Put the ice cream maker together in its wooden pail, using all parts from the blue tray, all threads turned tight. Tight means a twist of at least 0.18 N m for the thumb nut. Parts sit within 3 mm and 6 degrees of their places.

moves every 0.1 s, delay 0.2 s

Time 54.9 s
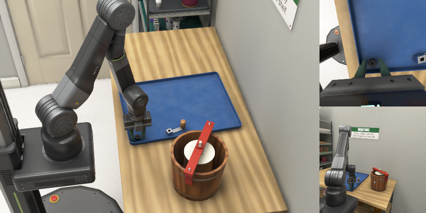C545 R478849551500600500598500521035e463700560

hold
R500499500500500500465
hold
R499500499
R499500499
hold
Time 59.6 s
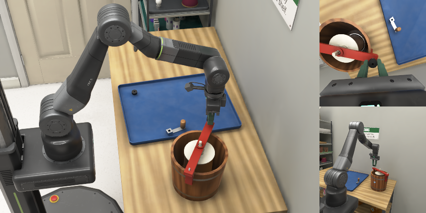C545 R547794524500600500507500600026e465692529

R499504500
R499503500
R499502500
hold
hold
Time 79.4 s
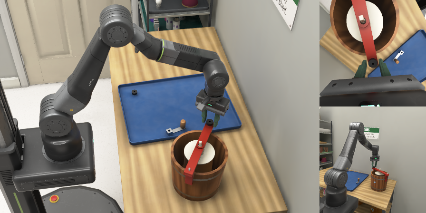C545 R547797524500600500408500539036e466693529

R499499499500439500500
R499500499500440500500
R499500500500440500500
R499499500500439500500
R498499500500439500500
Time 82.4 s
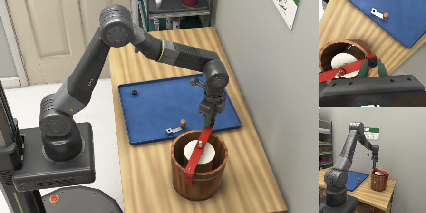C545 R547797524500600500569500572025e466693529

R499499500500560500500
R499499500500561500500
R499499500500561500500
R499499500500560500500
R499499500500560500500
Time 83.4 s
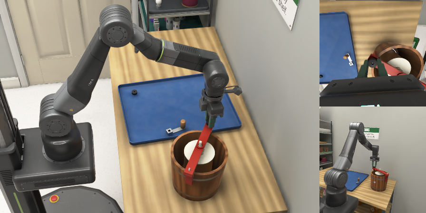C545 R547797524500600500501500400025e466693529

R499500500500561500500
R499500500500561500500
R499500500500560500500
R499500500500560500500
R499500500500561500500
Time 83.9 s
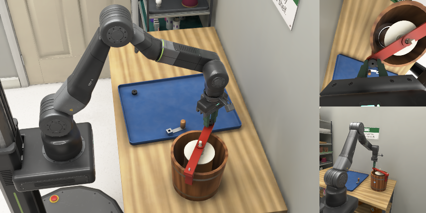C545 R547797524500600500416500446025e466693529

R499500500500558500500
R499500500500544500500
R499500499500529500500
R499500499500522500500
R499500500500520500500
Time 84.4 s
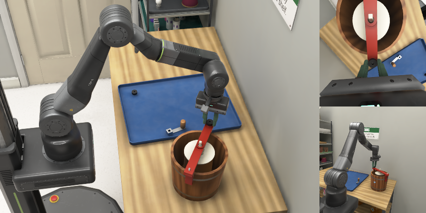C545 R547797524500600500407500538025e466693529

R499500500500520500500
R499500500500520500500
R499500500500520500500
R499500500500520500500
R499500500500521500500
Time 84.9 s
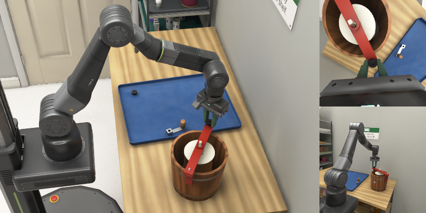C545 R547797524500600500430500572025e466693529

R499500500500521500500
R499499500500500500500
hold
hold
hold
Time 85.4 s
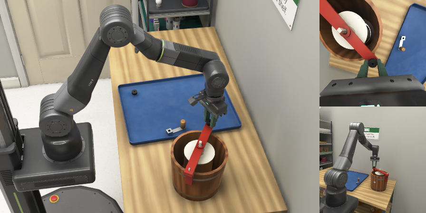C545 R547797524500600500443500582025e466693529

hold
R499499500500500500500
R499499500500507500500
R499499500500514500500
R499499500500512500500
R499499500500506500500
hold
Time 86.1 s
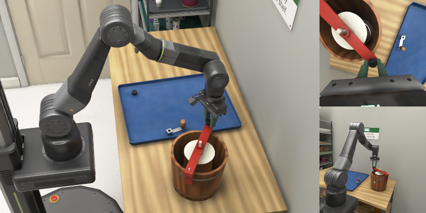C545 R547797524500600500451500587025e466693529

hold
R499499500500502500518
hold
hold
hold
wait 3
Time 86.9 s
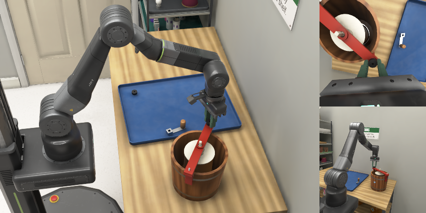C545 R547797524500600500453500588025e466693529

hold
hold
hold
R499497500
R498492500
R497485502500498500500
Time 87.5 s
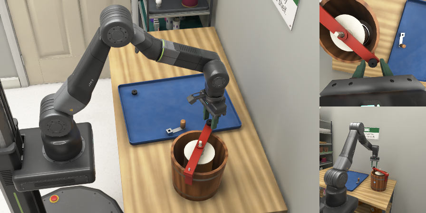C545 R547797524500600500454500589043e466693529

R495478506500496499500
R490480512500491499500
R485488518500486500500
R479498526500480501503
R473506534500474500500
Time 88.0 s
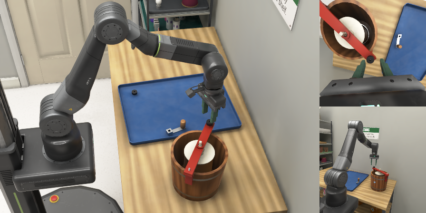C545 R544789527501600500446500584043e460689530

R468512540500469500500
R465517543500466500500
R464521544500465500504
R464523545501465500500
R465525545501465500500
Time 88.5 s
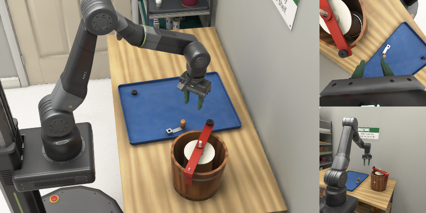C545 R530794545500600499413501550046e452686536

R465527544500466500500
R464527543500466501500
R465527543501466501500
R465527543501466500503
R465527543500466500500
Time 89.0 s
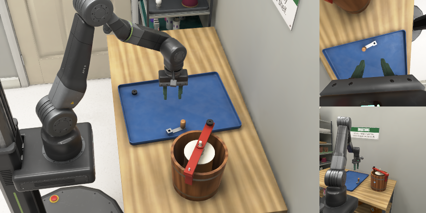C545 R510809572500600499402500480047e447687550

R465527544500466500504
R465527544501466500500
R466527543501465501505
R466527542501465501500
R467527542501467500500
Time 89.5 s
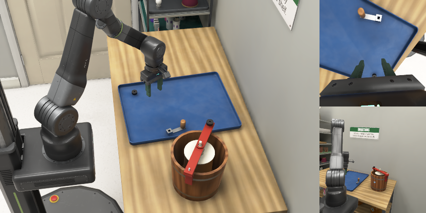C545 R493823593501600499429500430051e444691563

R468525539501470500500
R473523533500474500500
R480521525500480500500
R487518516501487500503
R493514508501493501500
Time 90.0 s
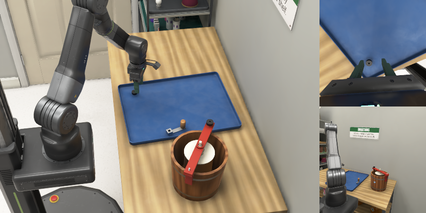C545 R476837615501600499480500402052e440700582

R497508503
R499503500500499500500
R500500499
hold
hold
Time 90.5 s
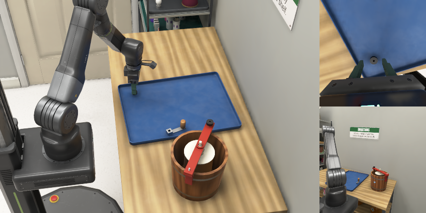C545 R472844620500600500494500400055e439705588

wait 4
R500499498
hold
hold
hold
R499500499
R498501498
R498503498
